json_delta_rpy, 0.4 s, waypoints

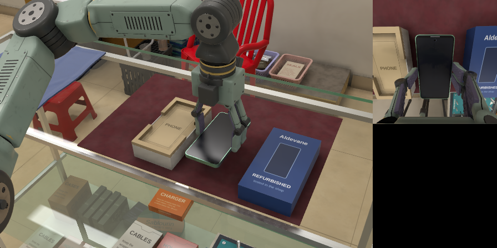R 599 -264 968, 0 0 -100, -5 -100 0, 74. Camera 29 -542 1498, 67 41 -62, 48 -87 -6

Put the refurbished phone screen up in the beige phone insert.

{"arm": {"position": {"x": 5.5, "y": 52.1, "z": 19.5}, "rotation": {"roll": 0.2, "pitch": 0.0, "yaw": 0.7}, "grip": 0.54}}
